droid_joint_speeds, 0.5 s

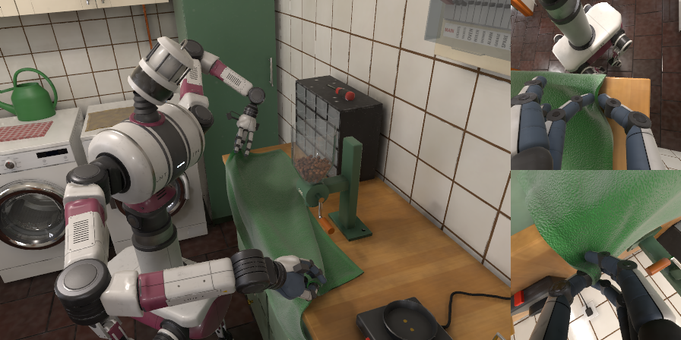R joints 91 48 99 89 -71 -45 -90, 694 -129 940, 34 70 -63, -59 68 44, 0, tips 0 -4 145, 23 -6 143, 0 13 149, -23 -6 143. L joints 59 141 101 131 -45 -76 -71, 142 437 942, -18 -53 -83, -70 66 -27, 3, tips 0 11 144, 23 -78 145, 0 -9 146, -23 -78 145. Torso joints 153. Camera 920 -774 1640, -43 76 -49, 88 47 -6

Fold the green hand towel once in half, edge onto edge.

[0.00, 0.00, 0.00, 0.00, 0.00, 0.00, 0.00, 1.00, 0.000, 0.000, 0.000, 0.000, 0.000, 0.000, 0.000, 0.000, 0.000, 0.000, 0.000, 0.000, 0.00, 0.00, 0.00, 0.00, 0.00, 0.00, 0.00, 1.00, 0.000, 0.000, 0.000, 0.000, 0.000, 0.000, 0.000, 0.000, 0.000, 0.000, 0.000, 0.000, 0.000]
